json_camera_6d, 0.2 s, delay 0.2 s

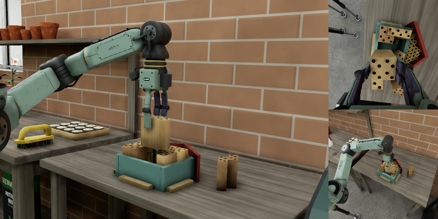R -29 32 1011, -3 99 14, 52 -11 85, 55. Base. Camera 360, 3 -99 -14
{"arm": {"position": [-0.029, 0.032, 1.011], "rotation": [-0.852, -0.097, 0.515, 0.523, -0.110, 0.845], "gripper": 0.055}, "base": [0.000, 0.000, 0.000]}

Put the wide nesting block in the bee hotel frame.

{"arm": {"position": [-0.045, 0.036, 1.024], "rotation": [-0.769, -0.114, 0.629, 0.638, -0.088, 0.765], "gripper": 0.046}, "base": [0.000, 0.000, 0.000]}
